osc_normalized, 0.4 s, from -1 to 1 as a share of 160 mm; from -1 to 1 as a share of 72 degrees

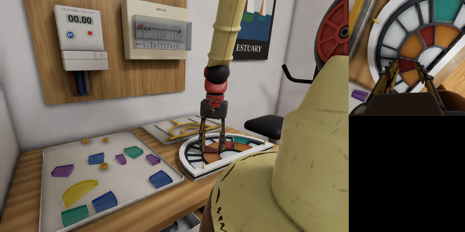R 363 -347 42, 0 0 -100, -96 -29 0, 52. Base. Camera 92 251 361, 57 -76 -30, -80 -60 0

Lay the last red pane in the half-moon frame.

[0.002, 0.001, -0.002, 0.001, 0.001, 0.000, -0.02, 0.000, 0.000, 0.000]
